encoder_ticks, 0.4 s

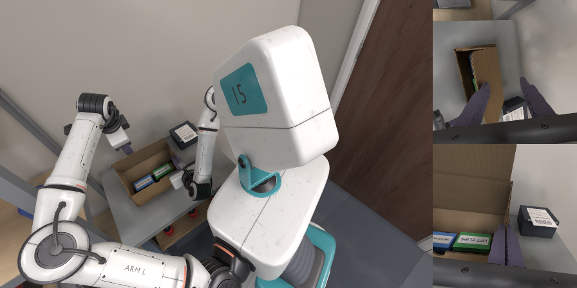R joints 125 -14 -121 114 -115 102 148, 481 -26 114, 90 -34 -28, -36 -93 -2, 2. L joints 136 26 -105 82 -67 79 -54, 551 95 285, 45 -15 -88, 84 -28 47, 62. Torso joints 210. Base. Camera -46 258 762, 47 -50 -73, -80 -58 -12
3475,1884,674,3346,736,3209,3728,2,3592,2345,852,2977,1286,2952,1428,62,210,0,0,2048

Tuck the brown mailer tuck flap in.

3474,1891,676,3349,735,3203,3728,0,3583,2394,842,3088,1274,2935,1478,62,210,0,0,2048
